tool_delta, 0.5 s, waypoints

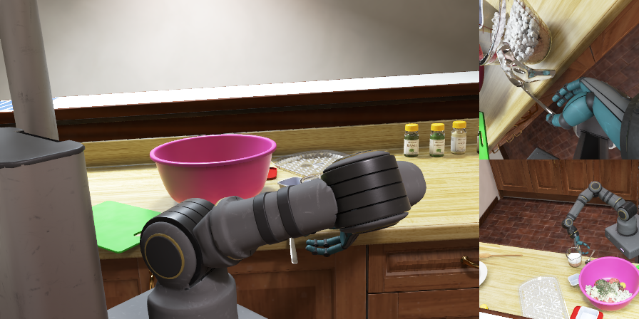R 116 410 913, -95 21 22, 28 89 37, 24, tips 12 21 104, 20 58 105, 6 58 105. Camera 414, -2 25 97, 100 6 0

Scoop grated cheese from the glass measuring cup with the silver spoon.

R502510505499500500500t500500500i500500500m499501500
